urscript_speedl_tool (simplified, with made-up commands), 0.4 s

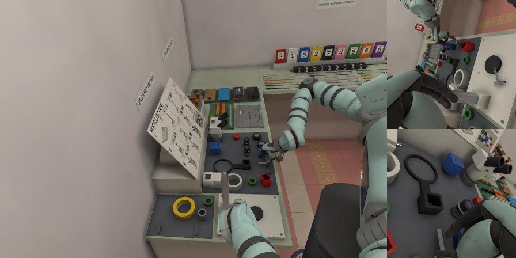R 230 809 754, 0 100 -1, -62 1 79, 12, tips 13 22 104, 13 57 105, 5 36 62. L 35 678 405, -32 93 18, -42 3 -91, 40, tips 13 -13 104, 17 -66 106, 4 -66 105. Base. Camera 1681, -8 62 78, 99 12 0

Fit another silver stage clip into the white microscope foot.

right: speedl(in_tool([-0.061, 0.029, 0.049, 0.00, 0.00, 0.20]), a=5)
right: rq_move(218)
right: set_thumb([0.000, 0.000, 0.000])
right: set_index([0.000, 0.000, 0.000])
right: set_middle([0.000, 0.000, 0.000])
left: speedl(in_tool([0.000, -0.002, -0.001, 0.00, 0.00, 0.00]), a=5)
left: rq_move(128)
left: set_thumb([0.000, 0.000, 0.000])
left: set_index([0.000, 0.000, 0.000])
left: set_middle([0.000, 0.000, 0.000])
set_base([0.000, 0.000, 0.000])
